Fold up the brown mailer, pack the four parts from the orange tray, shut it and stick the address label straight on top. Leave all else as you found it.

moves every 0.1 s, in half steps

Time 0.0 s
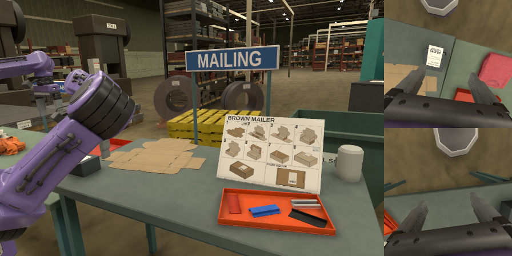C515 R417567431500600500410500543094e456517357 L348549506500600500410500543094e286510452

hold
B500500497
B500500488
B500500475
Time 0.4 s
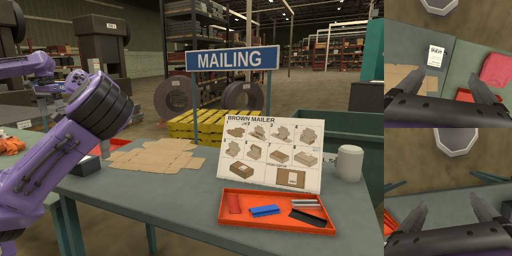C515 R417567431500600500410500544094e456517356 L350549506500600500410500544094e287510452

L503500499 B500500461
R504500497 B500500450
L505500498 B500500439
R502500496 B500500431
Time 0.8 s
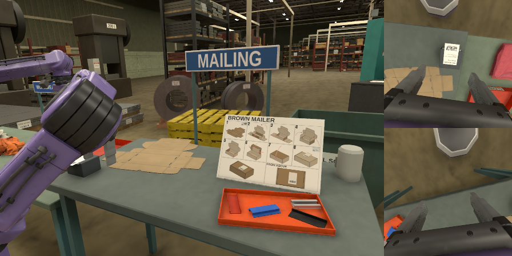C515 R427567418500600500418500557094e454517341 L372549503500600500418500557094e300510458

B500500424
L501498498 B500500419
B500500416
L501498498 B500500415
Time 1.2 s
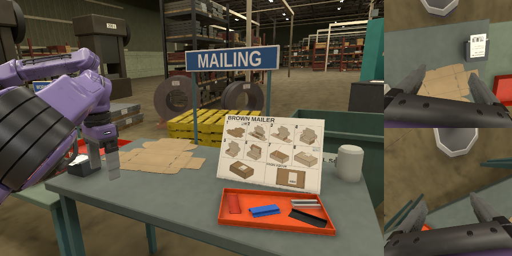C515 R438567396500600500432500574094e447517316 L403549491500600500433500574094e322510464

B500500416
B500500419
B500500425
B500500433
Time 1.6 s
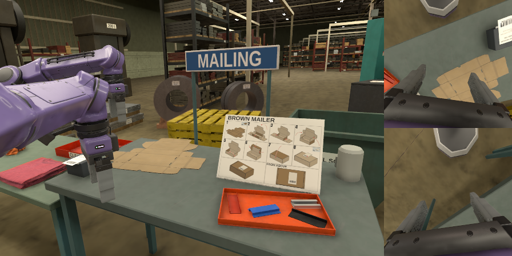C515 R443567373500600500450500587094e434517292 L430549474500600500450500587094e345510465

B500500442
B500500453
L496500503 B500500465
B500500477
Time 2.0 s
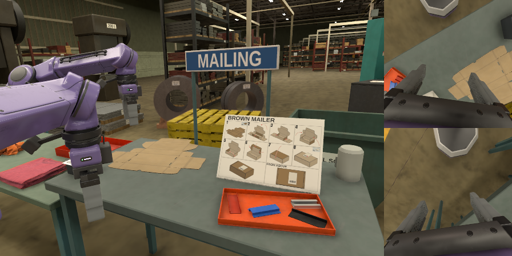C515 R444567360500600500461500592094e424517279 L443549462500600500461500592094e360510463

hold
R500500504 L498500504 B506500505
L498500504 B517500520
B531501536
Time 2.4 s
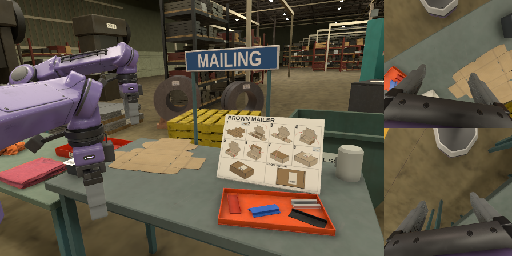C515 R446567363500600501459500591094e426517281 L443548465501600501460500591094e362509464

R507502508 L507506508 B544502549
L507506508 B554503560
L501504507 B562504567
R500500504 B567504573
